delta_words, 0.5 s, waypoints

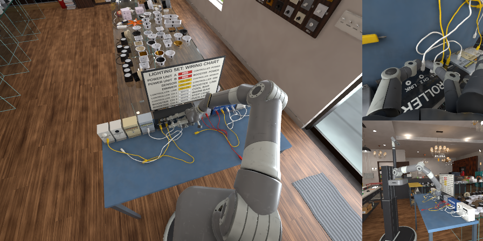R 7 918 622, -58 81 -7, -77 -57 -28, 5, tips 0 -14 175, 30 126 156, 0 15 178, -30 122 159. Base. Head 5 54. Camera 970, 0 81 59, 100 0 0

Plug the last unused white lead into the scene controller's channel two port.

R left 6 down 2 away 18 tipaway 1 close 5t500521489i500500500m500465481r500502498 B500500500
